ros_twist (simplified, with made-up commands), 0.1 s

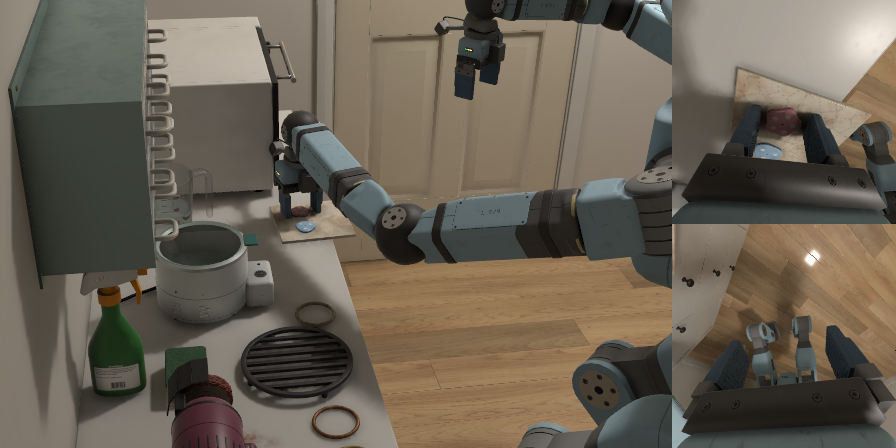R 563 -103 259, 0 0 -100, 0 -100 0, 94. L 796 178 20, 0 0 -100, -53 -85 0, 55. Camera -247 1540 954, 50 -71 -49, -81 -58 2

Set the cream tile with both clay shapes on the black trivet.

right_twist: {linear: {x: 0.000, y: 0.000, z: 0.000}, angular: {x: 0.00, y: 0.00, z: 0.00}}
right_gripper: {position: 0.094}
left_twist: {linear: {x: 0.003, y: 0.002, z: 0.100}, angular: {x: 0.34, y: -0.27, z: -0.09}}
left_gripper: {position: 0.055}
